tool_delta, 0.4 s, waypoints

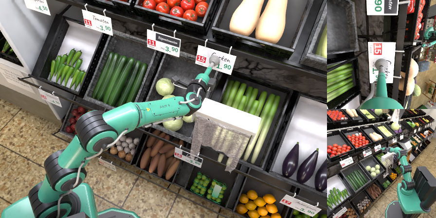R 183 758 756, 43 17 89, -1 -98 19, 0. Camera 2028, -2 82 57, 100 2 0

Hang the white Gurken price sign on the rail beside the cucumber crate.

R500517494500501500500
